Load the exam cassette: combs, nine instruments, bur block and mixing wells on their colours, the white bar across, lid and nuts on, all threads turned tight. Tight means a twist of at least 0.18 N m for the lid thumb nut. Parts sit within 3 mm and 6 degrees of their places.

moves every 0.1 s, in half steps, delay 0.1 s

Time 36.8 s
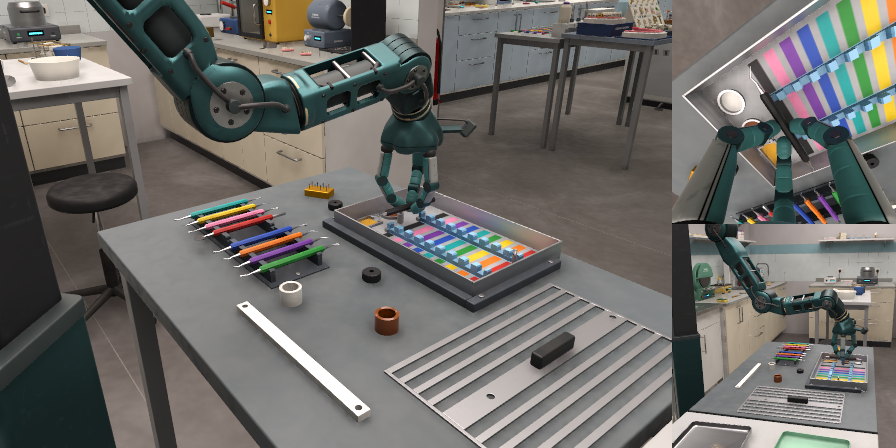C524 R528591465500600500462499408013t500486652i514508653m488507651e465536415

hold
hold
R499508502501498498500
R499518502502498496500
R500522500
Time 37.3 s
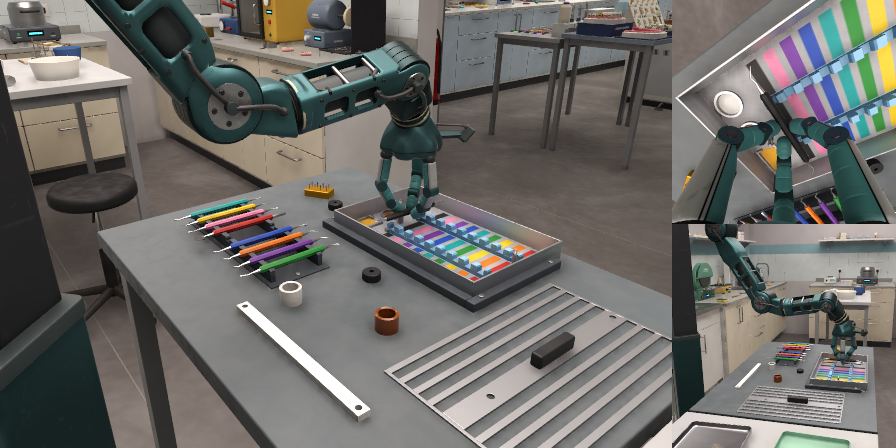C524 R528593465501600500463501407013t500486652i514508653m488507651e465536415

R500516500
R500512500
R500510500i496497498m501499500
Rt500501500i499499499
Rt500499500i501500500m499500500
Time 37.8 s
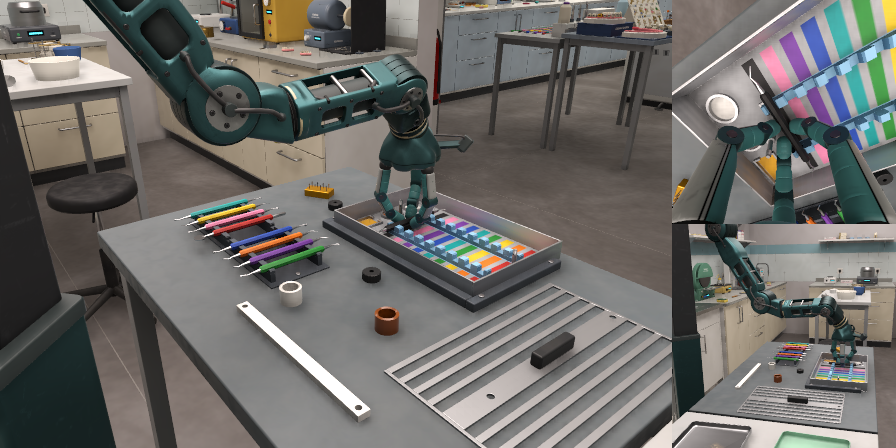C524 R529596465501600501463501407013t500486652i514508653m488507652e464536415

Rt500498500i501501500m499501500
Rt500497500i502501500m498501500
Rt500497500i502501500m497502500
Rt500496500i503502500m496502500
Rt500496500
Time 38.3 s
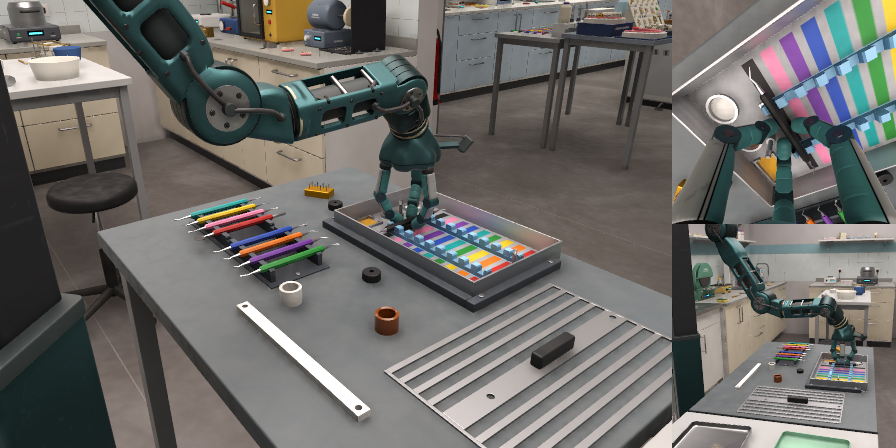C524 R529596465501600500463501407021t500482652i518510653m484509651e464536415

hold
Ri500500499m499501501
hold
hold
Rm499500500
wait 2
R500486500
R500470500
R498450499
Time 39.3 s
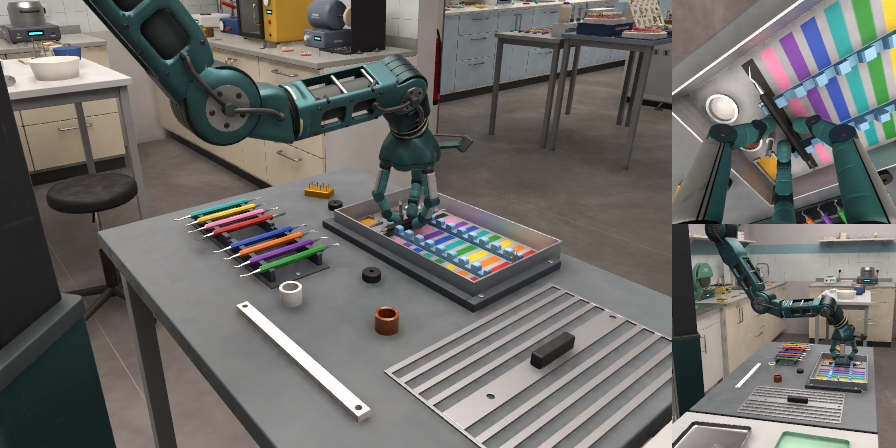C524 R529594465502600501463501407025t500480652i518510652m482510652e464536415

R493436497
R472436484t500503499i496498499m503498499
R448452469t500501500i499499500m501499500
R423474451499500502500t500503499i497498499m503498499
R409492443t500500501i501500501m500500501
